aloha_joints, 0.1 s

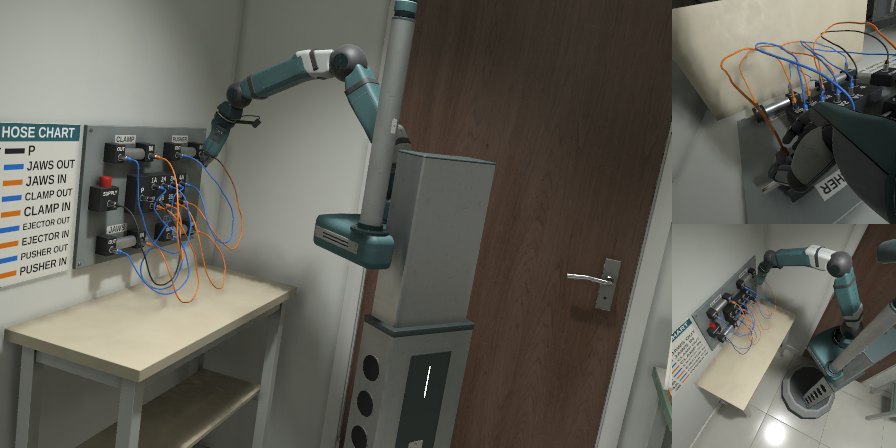R joints -27 29 87 35 -121, 652 265 378, 82 -16 -56, -38 57 -73, 7, tips 18 32 106, 18 63 108, 6 43 74. Torso joints 746. Base. Camera -1251 1144 602, 79 -58 -18, -56 -81 15
[-0.477, 0.512, 1.522, 0.614, -2.113, 0.07, 0.018, 0.032, 0.106, 0.018, 0.063, 0.108, 0.006, 0.043, 0.074, 0.746, 0.000, 0.000, 0.000]

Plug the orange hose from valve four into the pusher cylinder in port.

[-0.476, 0.513, 1.519, 0.616, -2.113, 0.00, 0.018, 0.036, 0.106, 0.018, 0.058, 0.108, 0.006, 0.043, 0.073, 0.746, 0.000, 0.000, 0.000]
